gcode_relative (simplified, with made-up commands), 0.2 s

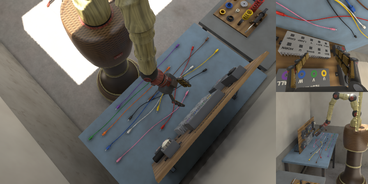R 615 170 189, 56 48 -68, -65 76 0, 102. Base. Camera 679 -135 1046, -25 12 -96, 55 83 -4

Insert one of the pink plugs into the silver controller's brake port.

G91 G1 X-0.1 Y9.5 Z-12.5 A-0.4 B0.7 C8.1 S66.9
